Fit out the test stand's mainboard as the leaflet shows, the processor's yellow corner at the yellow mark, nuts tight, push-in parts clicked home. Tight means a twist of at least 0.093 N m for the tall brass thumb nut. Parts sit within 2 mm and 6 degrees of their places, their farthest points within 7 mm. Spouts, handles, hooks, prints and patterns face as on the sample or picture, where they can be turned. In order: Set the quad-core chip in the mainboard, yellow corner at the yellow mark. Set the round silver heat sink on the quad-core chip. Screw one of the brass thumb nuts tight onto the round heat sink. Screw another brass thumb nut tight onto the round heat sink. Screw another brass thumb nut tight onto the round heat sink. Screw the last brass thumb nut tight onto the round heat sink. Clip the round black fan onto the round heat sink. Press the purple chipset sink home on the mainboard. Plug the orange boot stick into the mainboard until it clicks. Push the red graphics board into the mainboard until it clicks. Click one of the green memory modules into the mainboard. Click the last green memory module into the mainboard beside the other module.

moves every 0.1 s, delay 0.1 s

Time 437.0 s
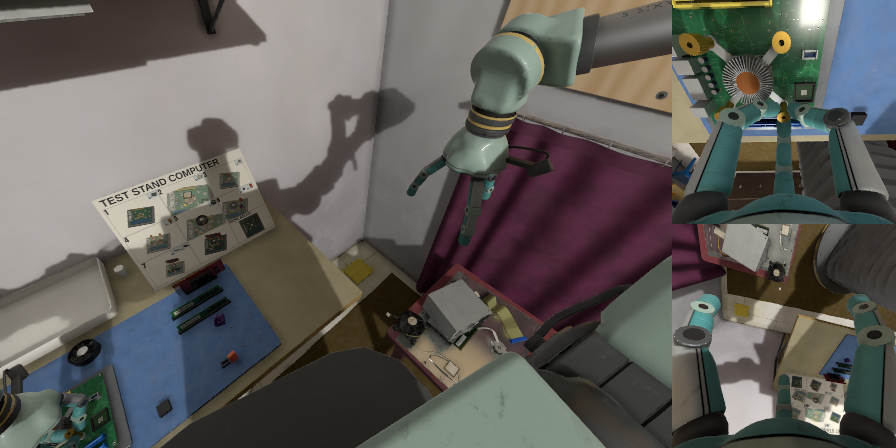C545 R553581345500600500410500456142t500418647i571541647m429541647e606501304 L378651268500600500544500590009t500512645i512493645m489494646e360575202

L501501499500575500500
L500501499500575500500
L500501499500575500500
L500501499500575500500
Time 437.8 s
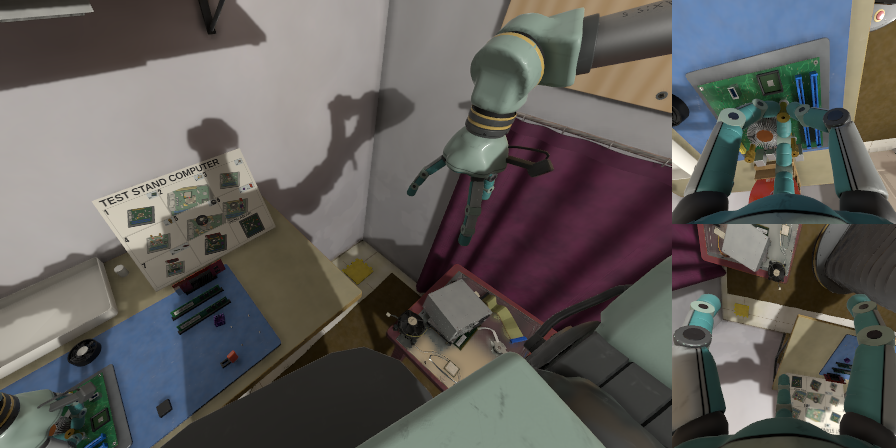C545 R553581345500600500410500456142t500418647i571541647m429541647e606501304 L378651268500600501579500438009t500512645i512493645m489494646e359570204

L501501499500550500500
hold
L501501499500509500500
hold
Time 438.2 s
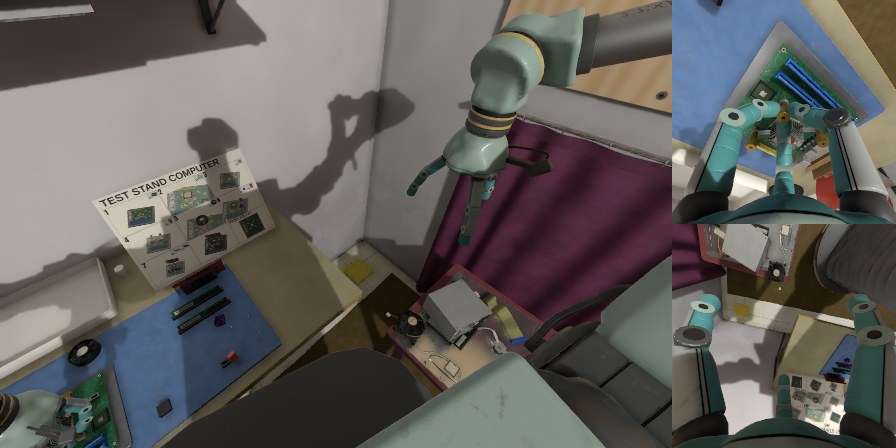C545 R553581345500600500410500456142t500418647i571541647m429541647e606501304 L378651268500600501536501407009t500512645i512493645m489494646e358567205

hold
hold
L501501499500496500500t500495498i494505497m506503497
L502500499500491500500t500501500i499500500m501500500
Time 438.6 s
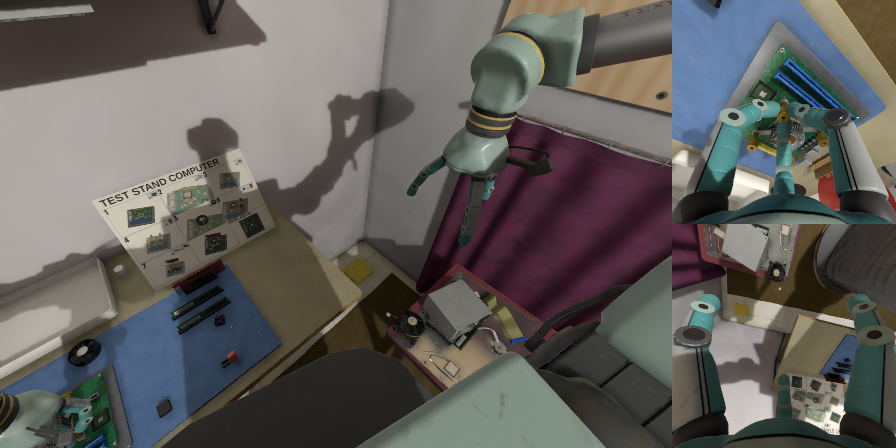C545 R553581345500600500410500456142t500418647i571541647m429541647e606501303 L378651268500600501534500406009t500512645i512493645m489494646e358567205

L502499499500478500500t500501500i501499500m499499500
L502499499500464500500t500503500i502499500m498499500
L501499499500448500500i503499499m498499499
L500499500500437500500t500502500i502499500m499500499
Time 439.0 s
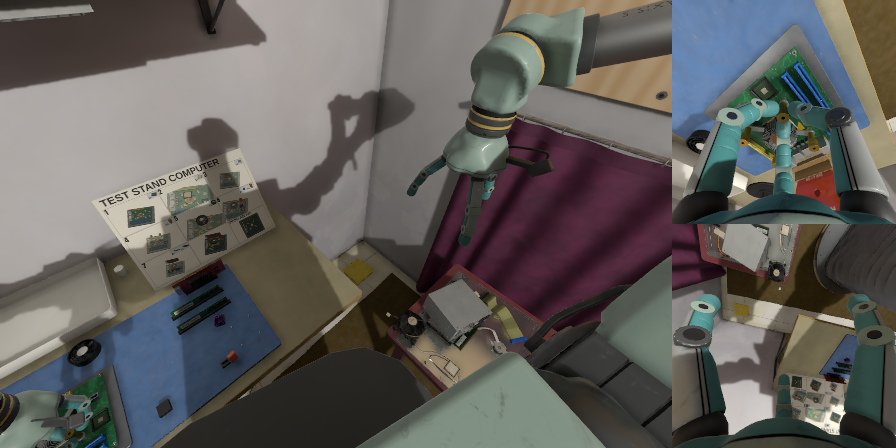C545 R553581345500600500410500456142t500418647i571541647m429541647e606501303 L379651267500600500560500420015t500515646i513492646m486491646e358568205

L500499500500431500500
L500500500500428500500t500502500m498500500
L500500500500428500500t500502501i501499501m498499501
L500501500500428500500t500502501m498499501
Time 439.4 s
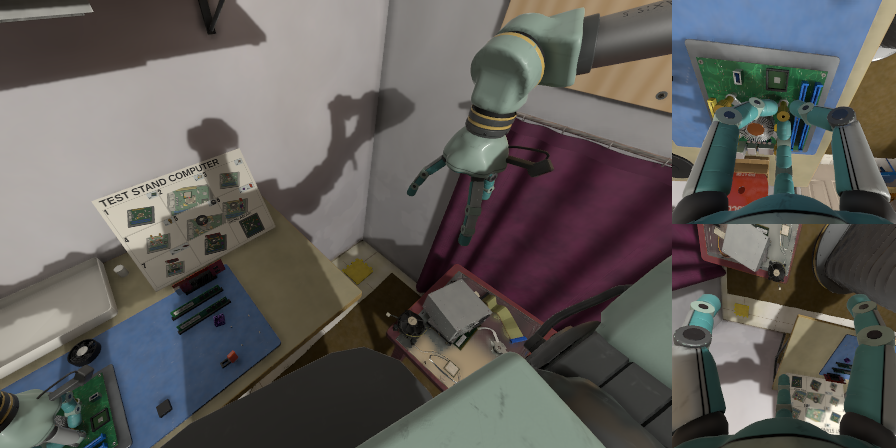C545 R553581345500600500410500456142t500418647i571541647m429541647e606501303 L378651268500600500599500488018t500517646i515491646m485491646e359570204

L500501499500428500500t500502501i501499501
L501501499500428500500
L501501499500428500500i501500500
L501501500500428500500i501500500
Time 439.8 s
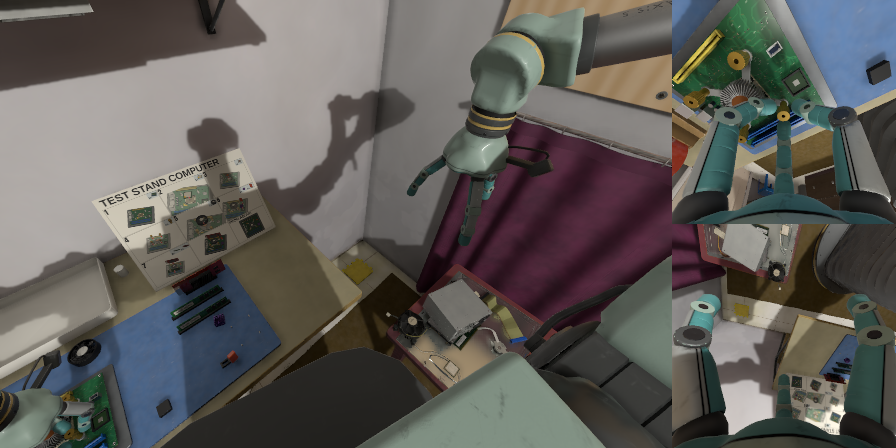C545 R553581345500600500410500456142t500418647i571541647m429541647e606501303 L378651268500600500574500567021t500519647i516490647m484491646e359573203

L500501500501428500500
L500500499500427500500
L500500499500427500500
L500500499500428500500e501504499
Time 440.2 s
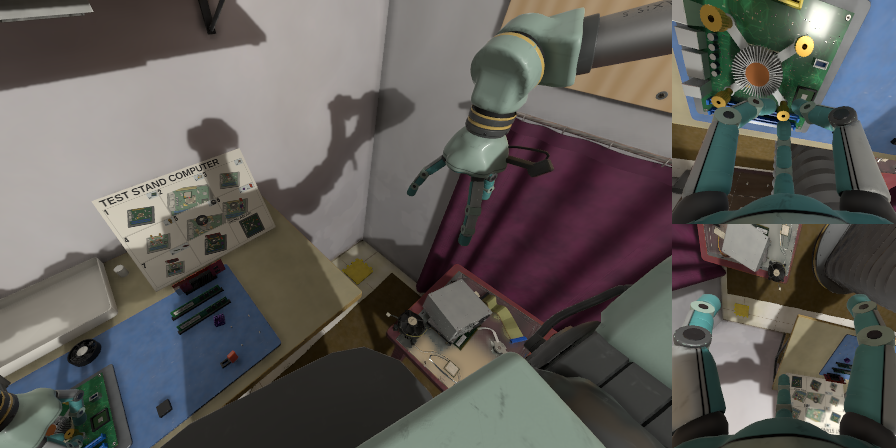C545 R553581345500600500410500456142t500418647i571541647m429541647e606501303 L378650268500600500497500600022t500519647i517490647m484491646e360576202

L500501499500428500500
L500501499500428500500
L500501499500428500500
L500501499500428500500
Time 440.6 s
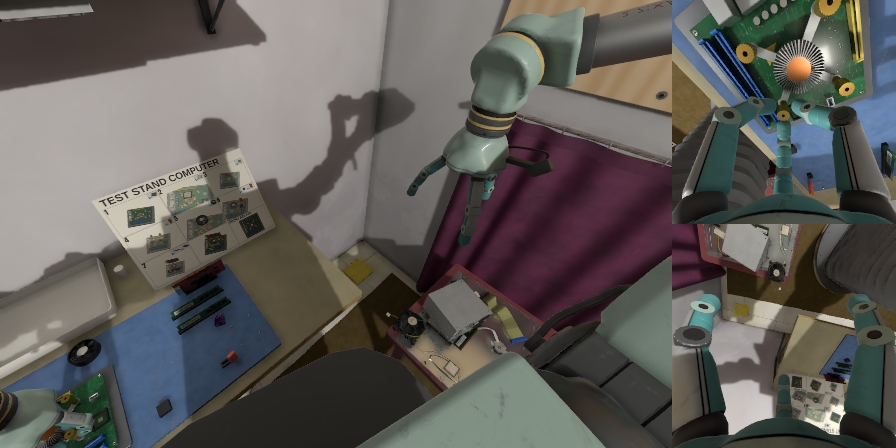C545 R553581345500600500410500456142t500418647i571541647m429541647e606501303 L378650268500600500423500563022t500519647i517490647m484491646e361578201

L500501498500428500500
L501501498500427500500
L501501499500427500500
L501501499500428500500
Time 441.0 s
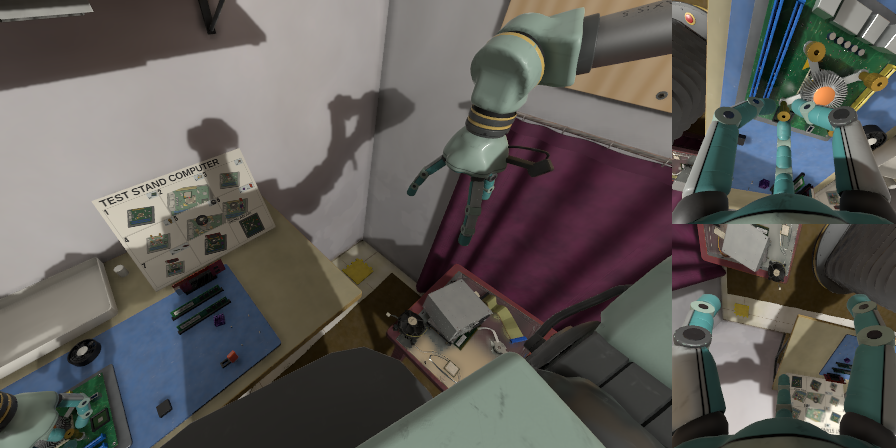C545 R553581345500600500410500456142t500418647i571541647m429541647e606501304 L378650268500600500401500483022t500519647i517490647m484491646e362581200

L500502499500428500500
L500502499500428500500
L501503499500428500500
L501503499500432500500
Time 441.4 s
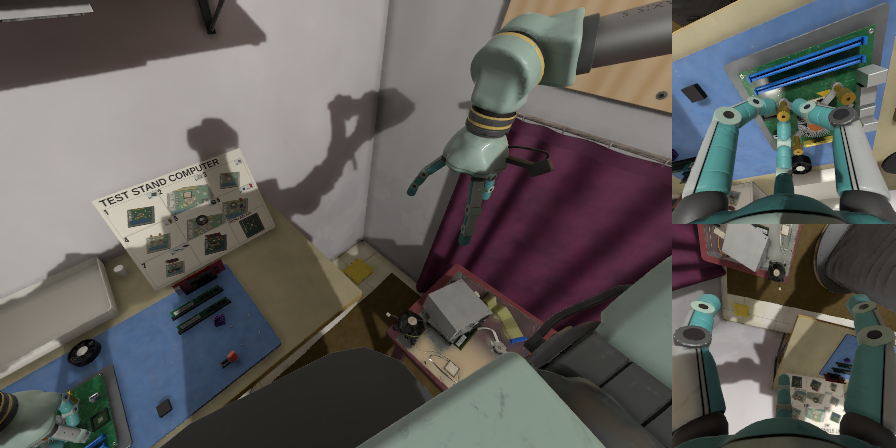C545 R553581345500600500410500456142t500418647i571541647m429541647e606501304 L378651268500600500449500414022t500519647i517490647m484491646e364586199

L501503499500451500500
L500502499
hold
hold
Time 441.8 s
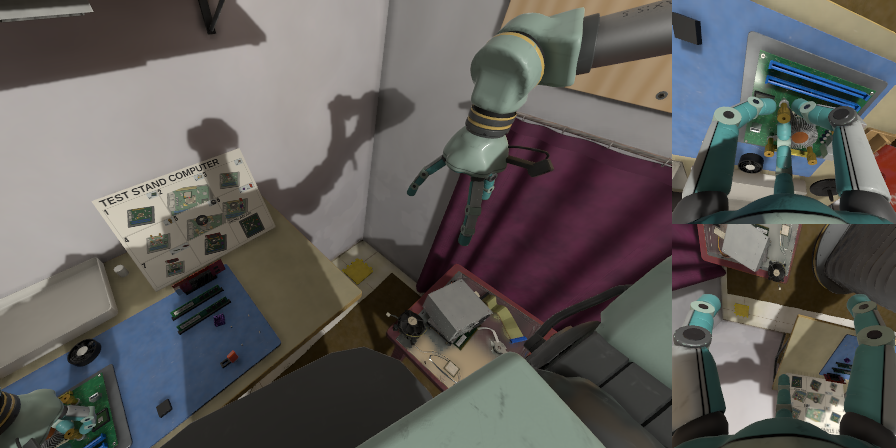C545 R553581345500600500410500456142t500418647i571541647m429541647e606501304 L378651268500600500499500400022t500519647i517490647m484491646e366591198

hold
Lt500495500i496502500m503502500
L501500499500502500500m504502500
L501500499500505500500t500494500i495503500m504502500
L501501499500510500500t500495500i495503500m504502500
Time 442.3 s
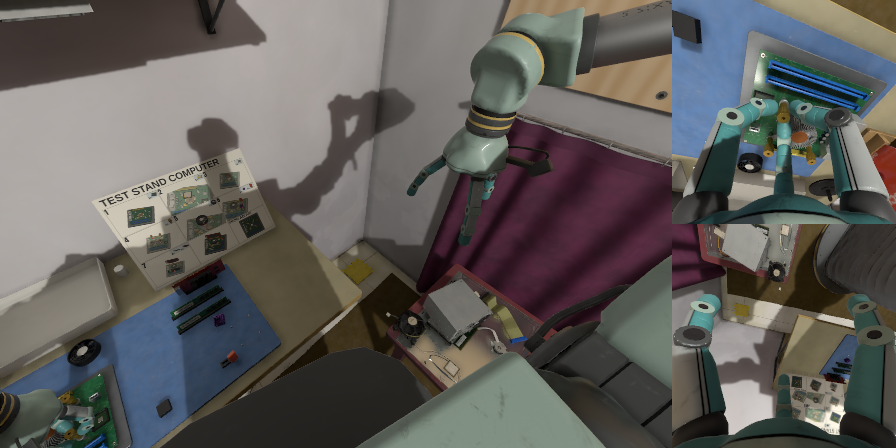C545 R553581345500600500410500456142t500418647i571541647m429541647e606501304 L378651268500600500499500400016t500515647i514492647m486492647e366591198

L500501499500523500500i495503500m502501500
L500501499500538500500t500497498i497502498m503502498
L500501500500554500500t500493496i492505495m509505495
L500501500501564500500t500489493i487508491m515508491
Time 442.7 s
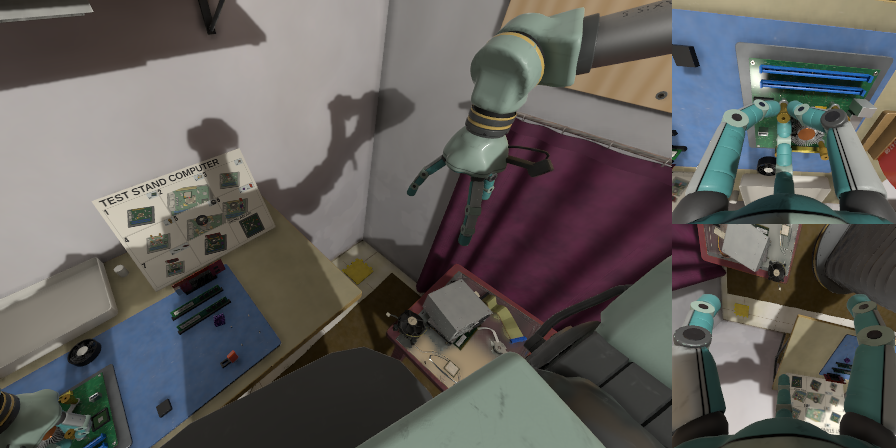C545 R553581345500600500410500456142t500418647i571541647m429541647e606501304 L378651267500600500468500405011t500513647i511493647m487493647e365589199

L500501500501569500500t500487494i486509491m516508491
L500500500500571500500
L500500500500572501500t500488494
L500500500500572500500
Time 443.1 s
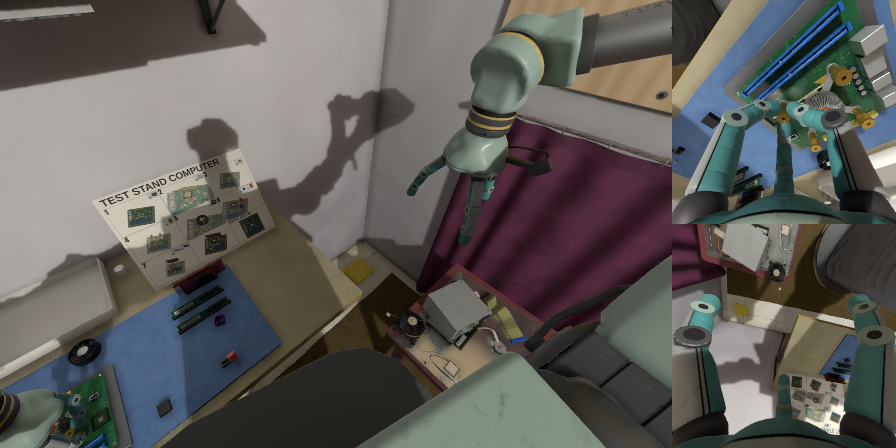C545 R553581345500600500410500456142t500418647i571541647m429541647e606501304 L378651268500600500409500458009t500512647i511494646m488494646e363584199

L501500500500572500500
L501500500500572500500
L501500500500572500500
L501500500500572500500
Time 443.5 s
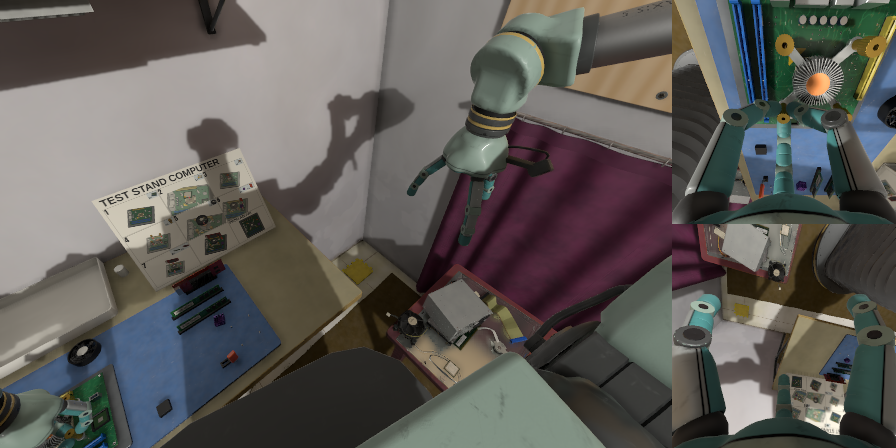C545 R553581345500600500410500456142t500418647i571541647m429541647e606501304 L378652268500600500409500541009t500512646i511494646m488493646e362580201

L502500500500572500500
L502500499500572500500
L502500499500572500500
L502500499500572500500i485507491m514508492
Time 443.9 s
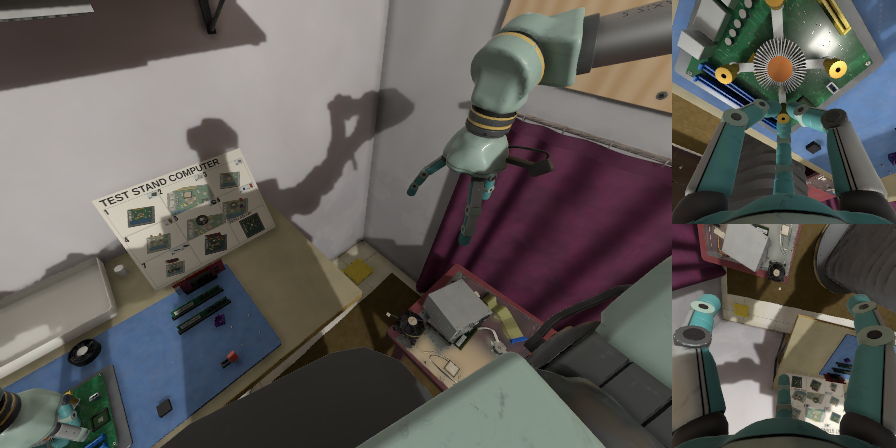C545 R553581345500600500410500456142t500418647i571541647m429541647e606501303 L378652268500600500461500592009t500512646i511494646m489493646e361577202

L502500499500572500500
L502500499500572500500
L501500498500572500500
L501500498500572500500
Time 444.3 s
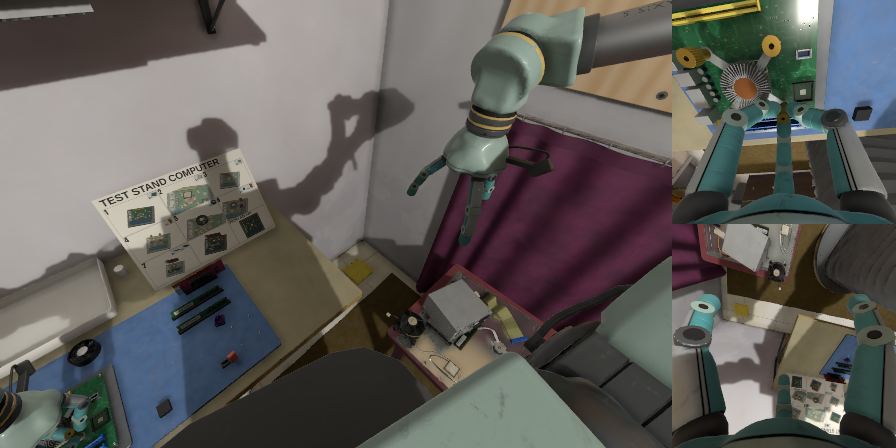C545 R553581345500600500410500456142t500418647i571541647m429541647e606501303 L378652268500600500553500585009t500512646i511494646m488493646e360574203

L501500498500572500500
L501500498500572500500
L501500498500572500500
L500500498500572500500
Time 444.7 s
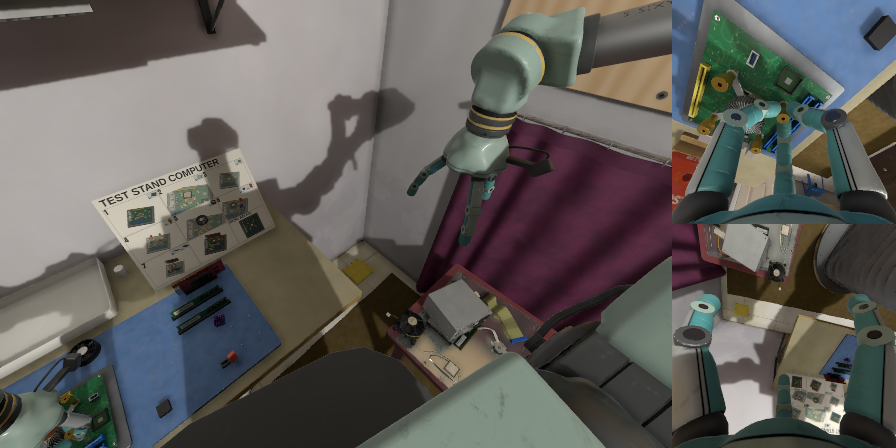C545 R553581345500600500410500456142t500418647i571541647m429541647e606501303 L378652268500600500597500526009t500512646i511494646m488493646e359572203

L500500498500572500500
L500500498500572501500e498490505
L500500499500572501500
L500500499500568500500
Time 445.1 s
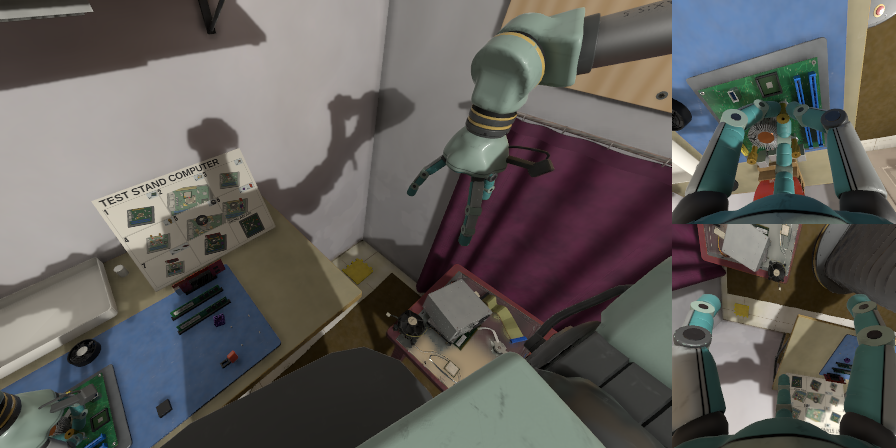C545 R553581345500600500410500456142t500418647i571541647m429541647e606501303 L378652267500600500576500436009t500511646i511493646m488493646e358569204

L500500499500548500500
L500500499500526500500
hold
hold
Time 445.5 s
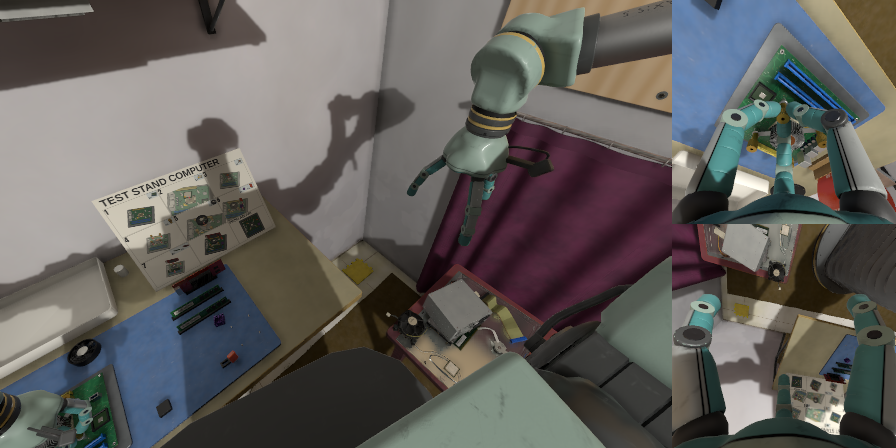C545 R553581345500600500410500456142t500418647i571541647m429541647e606501303 L378652267500600500533500406009t500511646i511493646m488493646e358567205

hold
hold
L500500499500497500500t500494497i492504496m508504496
L500500499500492500500t500499500i499500500m501500500
L500499500500478500500t500502500i501499500m499499500
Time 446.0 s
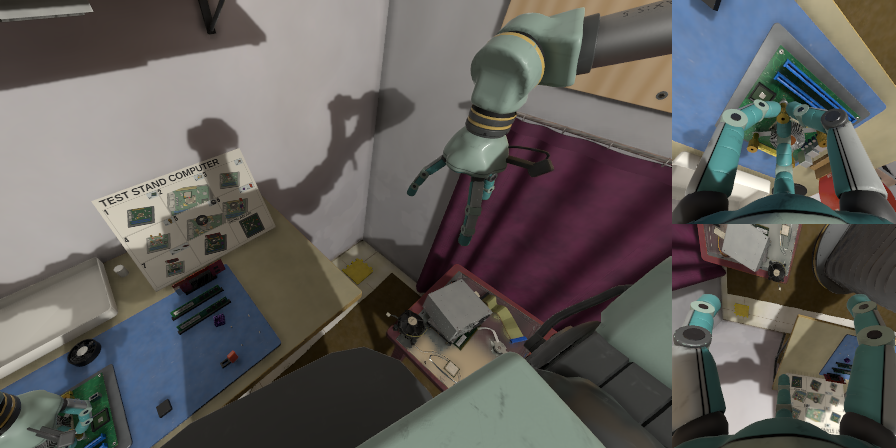C545 R553581345500600500410500456142t500418647i571541647m429541647e606501303 L378652267500600500534500406010t500512646i511493647m488493646e358567205

L500499500500463500500t500503500i502499500m498499500
L500499500500447500500t500503499i503498499m497499499
L501499499501437500500t500505500i504497500m496498500
L501499499501431500500i503498500m497499500
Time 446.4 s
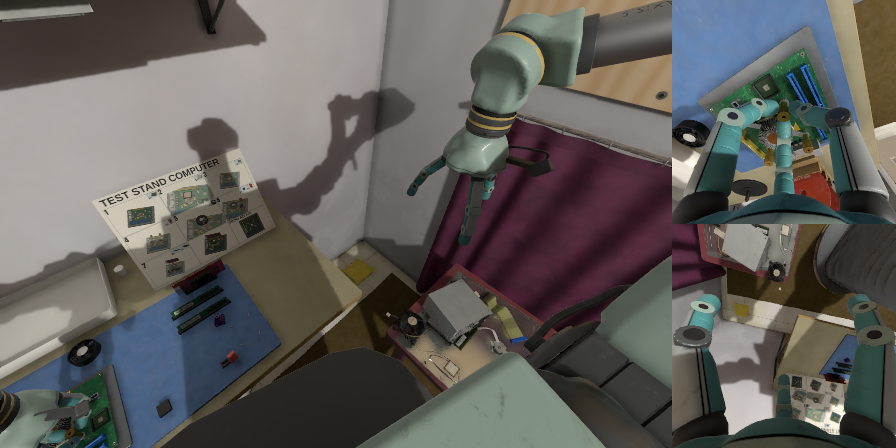C545 R553581345500600500410500456142t500418647i571541647m429541647e606501303 L378651268500600500572500431016t500515646i514492646m486492646e358568205

L501500499500429500500
L501500499500428500500
L500501500500427500500
L500501500501427500500
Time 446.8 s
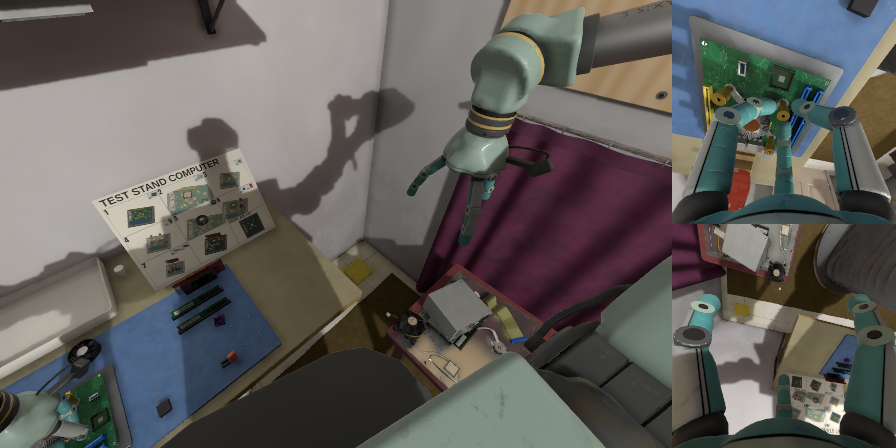C545 R553581345500600500410500456142t500418647i571541647m429541647e606501304 L378651268500600500600500508022t500519647i516490647m483491646e359571204

L500501500501427500500e501504499
L501501499500428500500
L501501499500428500500
L500501499500428500500
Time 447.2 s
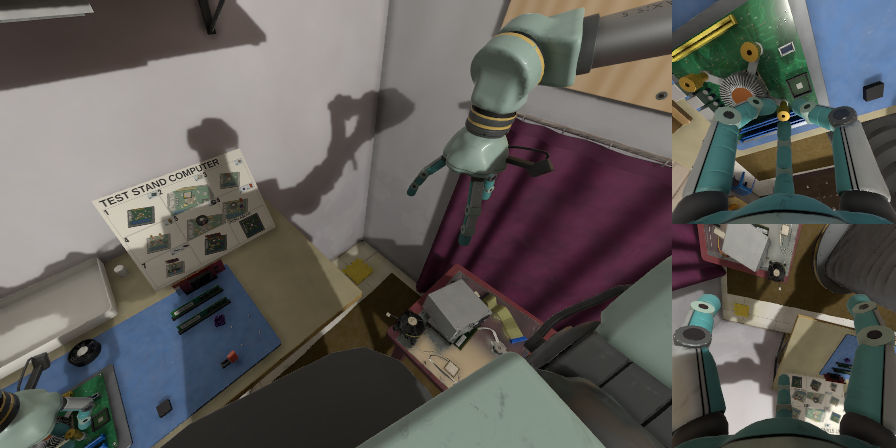C545 R553581345500600500410500456142t500418647i571541647m429541647e606501304 L378651268500600500559500581022t500519647i517490647m483491646e359573203

L500501499501428500500
L500500499501428500500
L500500499501428500500
L500501500500427500500
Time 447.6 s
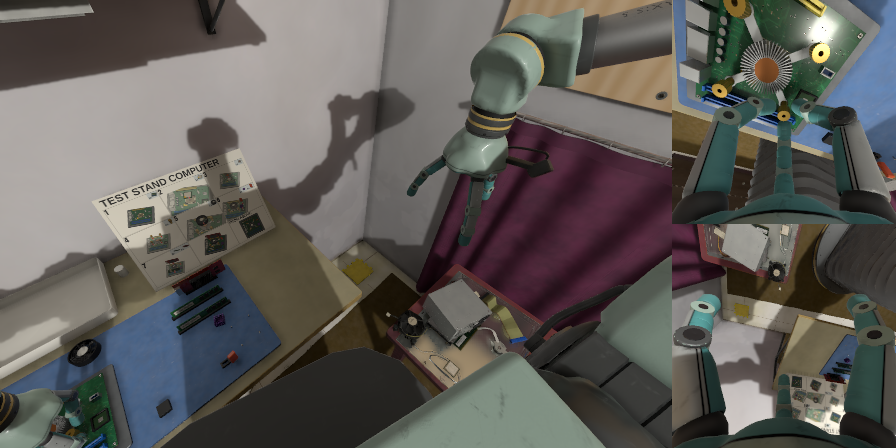C545 R553581345500600500410500456142t500418647i571541647m429541647e606501304 L378651268500600501478499597022t500519647i517490647m483491646e360576202

L500501499500427499500
L500501499500427500500
L500501498500428500500
L501501499500428500500
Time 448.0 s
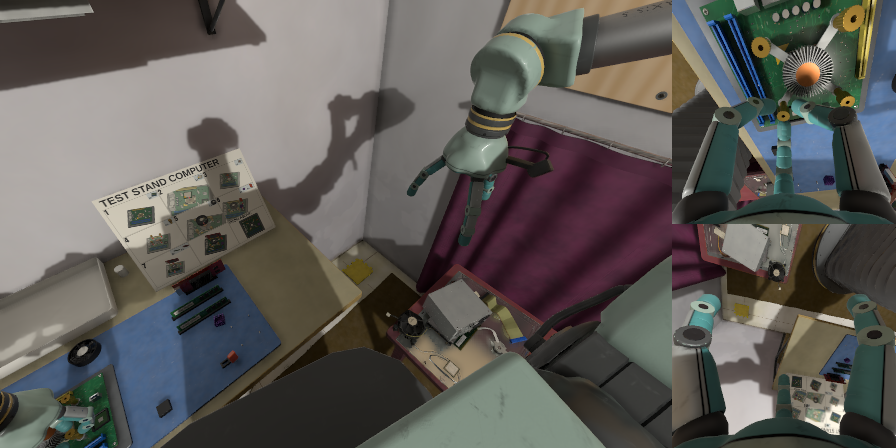C545 R553581345500600500410500456142t500418647i571541647m429541647e606501304 L378651268500600500411500546022t500519647i517490647m483491646e361579201

L501501499500428500500
L501501499500428500500e502507499
L500501498500428500500
L500501499501427500500
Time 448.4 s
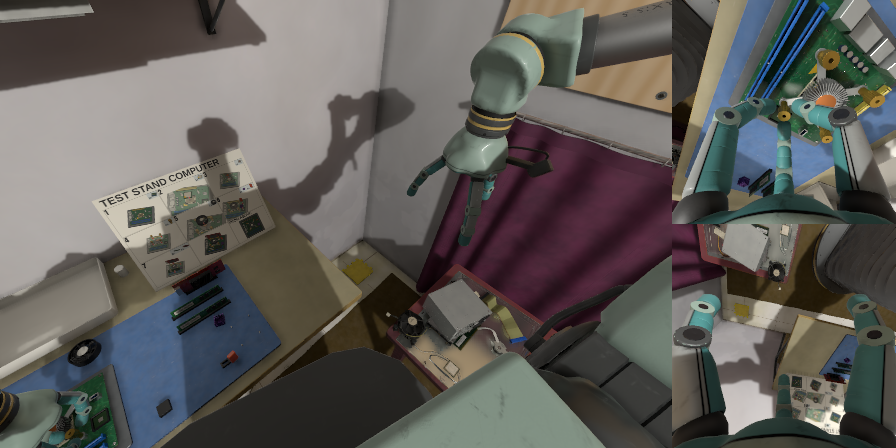C545 R553581345500600500410500456142t500418647i571541647m429541647e606501304 L378651268500600500407500463022t500519647i517490647m483491646e362583200

L501502499501427500500
L501503499500427500500
L501503499500432500500
L500503499500452500500
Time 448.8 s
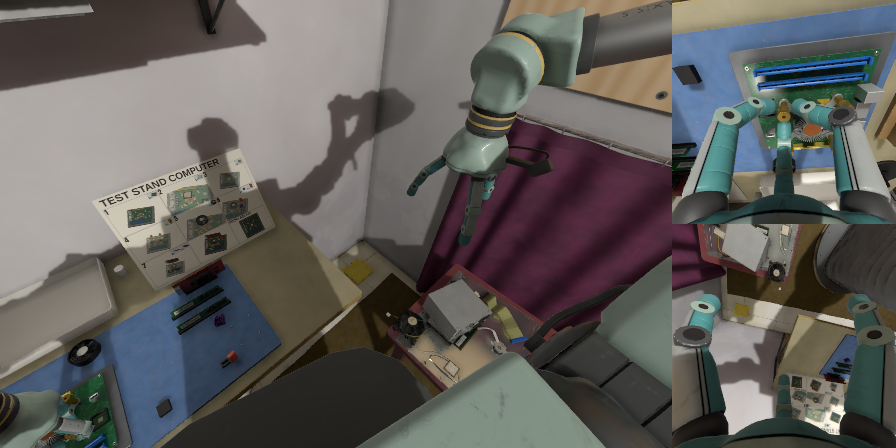C545 R553581345500600500410500456142t500418647i571541647m429541647e606501304 L378651268500600500467500405022t500519647i517490647m483491646e364587199

L501502499500475500500
hold
hold
hold
